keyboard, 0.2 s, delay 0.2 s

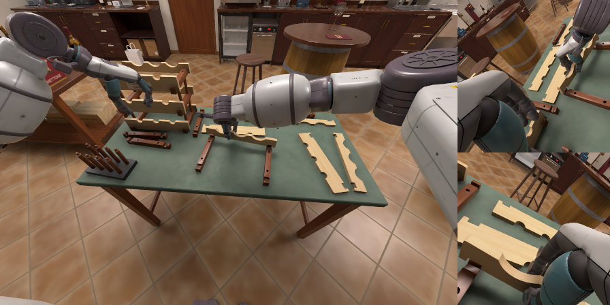R 7 531 562, 2 100 1, 30 -1 96, 8, tips 23 42 152, 31 70 154, 6 72 154. L -329 319 488, 0 100 1, -71 0 -71, 49, tips 22 -23 153, 30 -92 155, 6 -93 154. Base. Head 5 50. Camera 593, 0 77 64, 100 0 0

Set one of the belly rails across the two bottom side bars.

R> f4 q1 x8 L> x1
